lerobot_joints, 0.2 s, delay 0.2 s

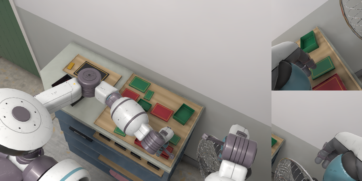R joints 46 95 18 103 94 -88 14, 565 -591 1317, 0 0 -100, 100 0 0, 76, tips 22 10 153, 30 107 155, 6 106 155. L joints 111 -8 -92 95 47 -102 105, 594 -334 941, 0 1 -100, -99 -11 0, 97, tips 22 1 154, 28 -123 155, 6 -111 155. Torso joints 428. Base. Camera 6 -549 2267, 47 33 -81, 61 -79 3
{"right_j1.pos": 45.5, "right_j2.pos": 94.8, "right_j3.pos": 18.3, "right_j4.pos": 103.0, "right_j5.pos": 94.0, "right_j6.pos": -87.6, "right_j7.pos": 14.5, "right_grip.pos": 64, "right_thumb_x.pos": 21.5, "right_thumb_y.pos": 10.1, "right_thumb_z.pos": 153.3, "right_index_x.pos": 29.7, "right_index_y.pos": 106.5, "right_index_z.pos": 154.7, "right_middle_x.pos": 6.0, "right_middle_y.pos": 106.2, "right_middle_z.pos": 154.5, "left_j1.pos": 110.7, "left_j2.pos": -7.8, "left_j3.pos": -91.7, "left_j4.pos": 94.8, "left_j5.pos": 47.3, "left_j6.pos": -101.5, "left_j7.pos": 104.9, "left_grip.pos": 82, "left_thumb_x.pos": 22.4, "left_thumb_y.pos": 0.9, "left_thumb_z.pos": 154.2, "left_index_x.pos": 27.5, "left_index_y.pos": -123.0, "left_index_z.pos": 155.3, "left_middle_x.pos": 5.7, "left_middle_y.pos": -110.7, "left_middle_z.pos": 154.6, "t1.pos": 428.4, "forward.pos": 0.0, "left.pos": 0.0, "turn_left.pos": 0.0}

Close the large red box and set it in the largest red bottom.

{"right_j1.pos": 45.5, "right_j2.pos": 94.8, "right_j3.pos": 18.3, "right_j4.pos": 103.0, "right_j5.pos": 94.0, "right_j6.pos": -87.6, "right_j7.pos": 14.5, "right_grip.pos": 64, "right_thumb_x.pos": 21.7, "right_thumb_y.pos": 9.7, "right_thumb_z.pos": 153.3, "right_index_x.pos": 29.7, "right_index_y.pos": 106.3, "right_index_z.pos": 155.0, "right_middle_x.pos": 5.9, "right_middle_y.pos": 105.9, "right_middle_z.pos": 154.5, "left_j1.pos": 110.7, "left_j2.pos": -7.8, "left_j3.pos": -91.7, "left_j4.pos": 94.8, "left_j5.pos": 47.3, "left_j6.pos": -101.5, "left_j7.pos": 104.9, "left_grip.pos": 100, "left_thumb_x.pos": 21.8, "left_thumb_y.pos": 13.7, "left_thumb_z.pos": 151.3, "left_index_x.pos": 30.2, "left_index_y.pos": -129.8, "left_index_z.pos": 153.7, "left_middle_x.pos": 6.0, "left_middle_y.pos": -129.9, "left_middle_z.pos": 154.2, "t1.pos": 428.4, "forward.pos": 0.0, "left.pos": 0.0, "turn_left.pos": 0.0}
